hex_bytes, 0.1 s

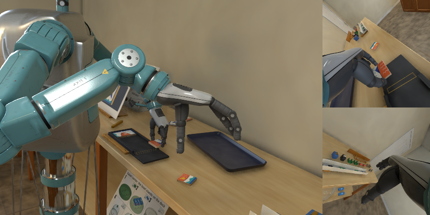R 111 239 568, 38 91 -19, 91 -40 -12, 96, tips 15 -12 123, 21 106 124, 4 106 125. L 21 502 1150, 0 100 1, -61 -1 79, 33, tips 16 -13 124, 15 -78 125, 7 -45 63. Base. Camera 572, 2 29 96, 100 -7 0

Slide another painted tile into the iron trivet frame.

8008008008008008000008008008008008008008008008008027FD818800800800D1A800800800800800800800800800800800800
